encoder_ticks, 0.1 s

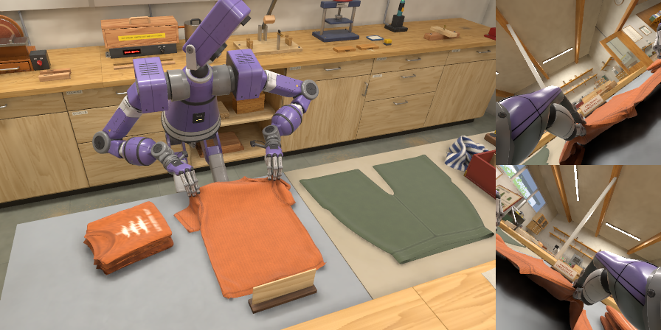R joints 13 41 -25 141 -32 -34 57, 431 -107 867, 69 23 -68, 65 21 73, 0, tips 13 43 124, 22 50 126, 3 50 127, -12 47 122. L joints 18 74 -34 139 -58 -42 108, 433 188 866, 70 -22 -68, -65 20 -73, 0, tips 16 -39 125, 22 -51 126, 4 -48 126, -12 -47 122. Torso joints 363. Base. Camera 1444 -284 1721, -76 28 -58, 33 94 2
2199,2516,1761,3657,1683,1656,2697,0,13,43,124,22,50,126,3,50,127,-12,47,122,2247,2894,1660,3625,1391,1573,3277,0,16,-39,125,22,-51,126,4,-48,126,-12,-47,122,363,0,0,2048

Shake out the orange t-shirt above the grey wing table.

2183,2534,1758,3658,1666,1657,2718,0,21,83,98,18,23,110,6,34,117,-12,47,122,2228,2909,1658,3630,1385,1567,3288,0,22,-84,98,17,-22,110,5,-34,117,-12,-47,122,362,0,0,2048
